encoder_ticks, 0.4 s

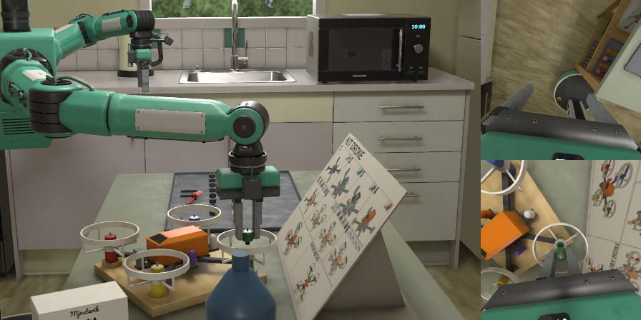R joints 83 82 -85 58 -90 88 -111, 477 -812 893, -1 0 -100, 100 -5 -1, 21. L joints 108 65 -91 130 106 -97 66, 417 276 1023, 0 0 -100, 0 -100 0, 110. Torso joints 563. Base. Camera 158 -2013 1341, 24 94 -24, 97 -25 -1
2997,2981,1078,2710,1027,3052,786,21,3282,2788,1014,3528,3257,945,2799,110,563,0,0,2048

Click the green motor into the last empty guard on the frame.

2991,2982,1076,2713,1031,3044,788,8,3282,2788,1014,3528,3257,945,2799,110,563,0,0,2048
